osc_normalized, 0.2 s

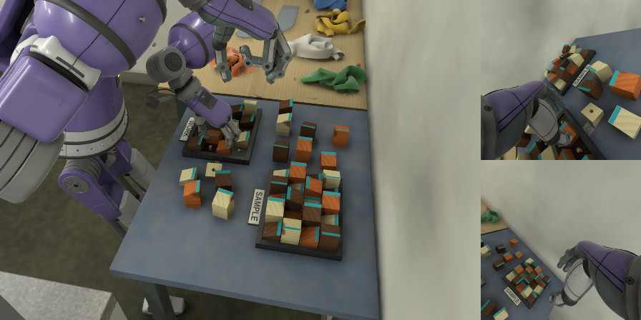R 335 -300 410, 1 0 -100, 100 0 1, 51, tips 15 14 124, 24 80 126, 6 80 125, -10 40 66. L 273 -90 91, 9 17 -98, -88 47 0, 50, tips 15 -14 124, 24 -80 125, 6 -79 125, -10 -40 65. Base. Camera 298 -804 730, 3 70 -71, 100 -5 -1

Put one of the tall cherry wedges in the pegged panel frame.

[0.000, 0.000, 0.000, 0.000, 0.000, 0.000, -0.06, 0.000, 0.000, 0.000, 0.000, 0.000, 0.000, 0.000, 0.000, 0.000, 0.000, 0.000, 0.000, -0.111, -0.219, 0.001, -0.066, 0.056, -0.488, -0.06, 0.000, 0.000, 0.000, 0.000, 0.000, 0.000, 0.000, 0.000, 0.000, 0.000, 0.000, 0.000, 0.000, 0.000, 0.000]
